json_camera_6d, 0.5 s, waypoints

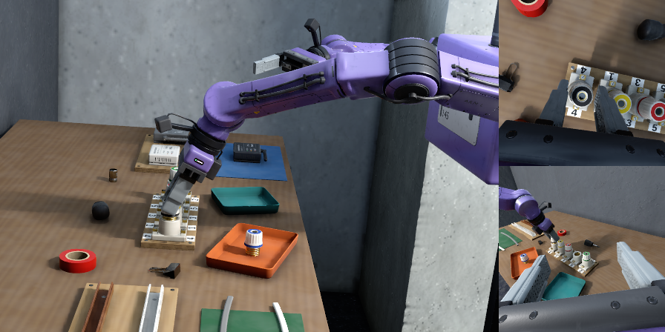R 56 -206 1869, -73 30 -61, -68 -38 63, 94. L -146 68 1548, -50 84 23, -7 -30 95, 38. Camera 1412, 7 -95 -29
{"right": {"position": [0.056, -0.206, 1.869], "rotation": [0.043, -0.875, -0.483, -0.681, -0.379, 0.626], "gripper": 0.094}, "left": {"position": [-0.146, 0.068, 1.548], "rotation": [-0.866, -0.455, -0.207, -0.071, -0.298, 0.952], "gripper": 0.038}}

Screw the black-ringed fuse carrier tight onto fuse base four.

{"right": {"position": [0.056, -0.206, 1.869], "rotation": [0.043, -0.874, -0.483, -0.682, -0.379, 0.625], "gripper": 0.094}, "left": {"position": [-0.147, 0.067, 1.547], "rotation": [-0.517, -0.251, -0.819, -0.789, -0.233, 0.569], "gripper": 0.038}}
